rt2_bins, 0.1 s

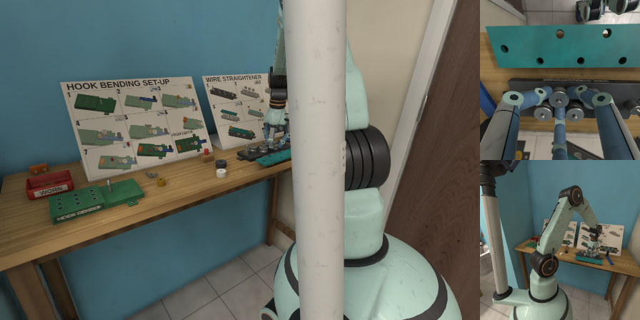R 316 -336 28, 2 -2 -100, 66 75 -1, 25, tips 0 -22 146, 17 10 146, -18 10 146. Base. Camera -162 439 364, 59 -70 -41, -76 -65 2

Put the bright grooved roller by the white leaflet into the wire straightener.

0 128 128 128 128 128 128 234 128 119 132 138 134 134 114 135 135 128 128 128
